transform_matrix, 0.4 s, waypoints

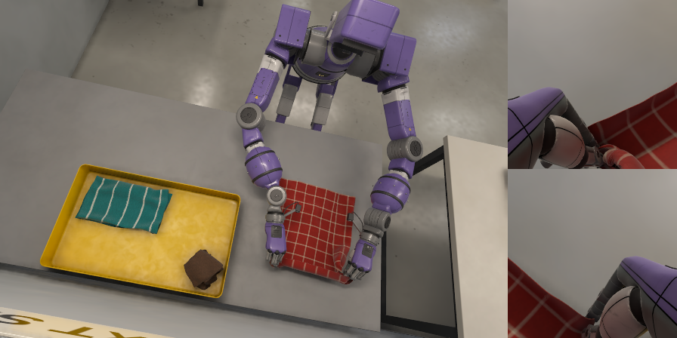R 837 -64 857, 68 9 -73, 72 10 68, 0, tips 12 35 124, 17 47 124, 6 45 63, -10 43 56. L 828 177 856, 66 -17 -73, -71 18 -68, 0, tips 16 -41 126, 16 -53 126, 7 -45 63, -10 -43 55. Base. Camera 939 -240 1882, -38 4 -93, -20 97 12
right matrix: -0.141 0.722 0.677 0.837 0.990 0.105 0.094 -0.064 -0.003 0.684 -0.730 0.857; gripper: 0.000; thumb: 0.012 0.035 0.124; index: 0.017 0.047 0.124; middle: 0.006 0.045 0.063; ring: -0.010 0.043 0.056
left matrix: -0.250 -0.709 0.659 0.828 -0.968 0.184 -0.170 0.177 -0.001 -0.681 -0.732 0.856; gripper: 0.000; thumb: 0.016 -0.041 0.126; index: 0.016 -0.053 0.126; middle: 0.007 -0.045 0.063; ring: -0.010 -0.043 0.055
base: 0.000 0.000 0.000

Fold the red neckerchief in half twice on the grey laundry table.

right matrix: -0.132 0.704 0.698 0.846 0.991 0.098 0.089 -0.064 -0.006 0.704 -0.710 0.843; thumb: 0.018 0.060 0.115; index: 0.022 0.024 0.112
left matrix: -0.233 -0.695 0.680 0.837 -0.972 0.167 -0.163 0.178 0.000 -0.700 -0.714 0.842; thumb: 0.018 -0.070 0.113; index: 0.022 -0.024 0.112; ring: -0.010 -0.042 0.056
